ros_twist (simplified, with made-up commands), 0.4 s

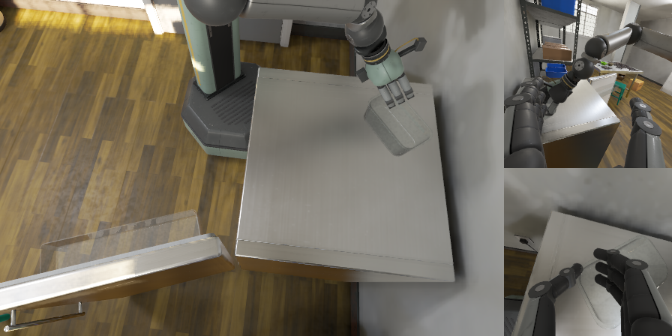R 638 99 921, 51 39 -77, 81 -52 27, 18, tips 0 -17 144, 23 17 146, 0 19 146, -23 17 146. L 426 177 1108, 39 -92 -7, -91 -40 9, 126, tips 0 76 145, 23 -74 147, 0 -74 147, -23 -74 147. Camera 767 -489 1583, -27 23 -94, 61 79 1

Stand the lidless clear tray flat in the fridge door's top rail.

right_twist: {linear: {x: -0.033, y: -0.035, z: -0.013}, angular: {x: 0.00, y: 0.00, z: -0.10}}
right_gripper: {position: 0.033}
right_thumb: {thumb_x: 0.000, thumb_y: -0.020, thumb_z: 0.002}
right_index: {index_x: 0.000, index_y: 0.019, index_z: 0.001}
right_middle: {middle_x: 0.000, middle_y: 0.014, middle_z: 0.000}
right_ring: {ring_x: 0.000, ring_y: 0.021, ring_z: 0.002}
left_twist: {linear: {x: 0.000, y: 0.000, z: 0.000}, angular: {x: 0.00, y: 0.00, z: 0.00}}
left_gripper: {position: 0.126}
left_thumb: {thumb_x: 0.000, thumb_y: 0.000, thumb_z: 0.000}
left_index: {index_x: 0.000, index_y: 0.000, index_z: 0.000}
left_middle: {middle_x: 0.000, middle_y: 0.000, middle_z: 0.000}
left_ring: {ring_x: 0.000, ring_y: 0.000, ring_z: 0.000}
